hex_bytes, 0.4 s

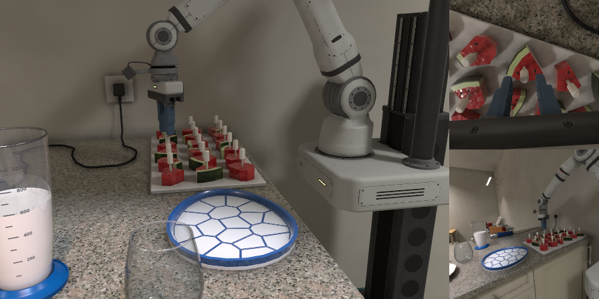R -147 227 977, 0 100 0, -54 0 84, 28. Camera 323, 0 28 96, 100 1 0

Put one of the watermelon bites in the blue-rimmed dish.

7FF8079458168127FFE9F
